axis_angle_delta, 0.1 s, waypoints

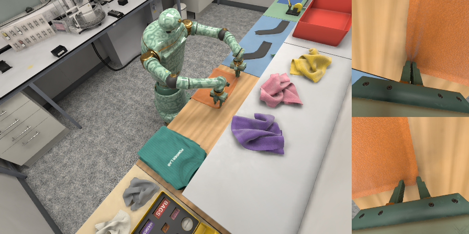R 659 -168 39, 3 1 -100, 100 0 3, 32. L 646 176 25, 14 1 -99, -99 0 -14, 4. Base. Camera 980 -900 1054, -42 39 -82, 80 59 -12

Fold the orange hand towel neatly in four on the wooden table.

right position: 0.0 0.3 -1.7
left position: 0.0 0.0 0.0; rotation: 0.07 0.71 -0.70 0.1; gripper: 0.0
base: 0.0 0.0 0.0
